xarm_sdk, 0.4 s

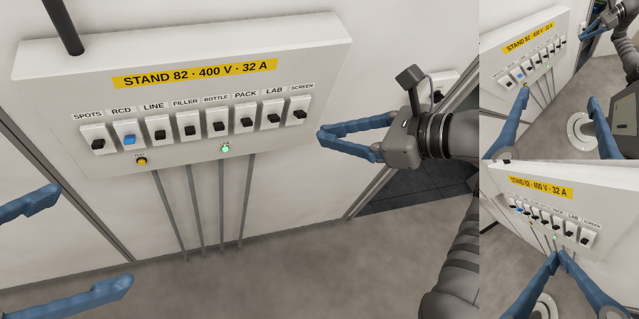R 424 -262 1334, 69 36 -63, 49 -87 3, 0. L 368 143 1426, 32 -67 -66, -94 -33 -12, 124. Camera 198 47 1769, 47 -27 -84, -44 -90 4
right.set_servo_cartesian([424.1, -262.2, 1333.6, 177.1, -51.2, 31.5])
right.set_gripper_position(0)
left.set_servo_cartesian([368.5, 142.8, 1426.0, -169.5, -47.5, -78.5])
left.set_gripper_position(850)

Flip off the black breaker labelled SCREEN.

right.set_servo_cartesian([475.9, -279.6, 1305.0, 179.8, -49.1, 10.5])
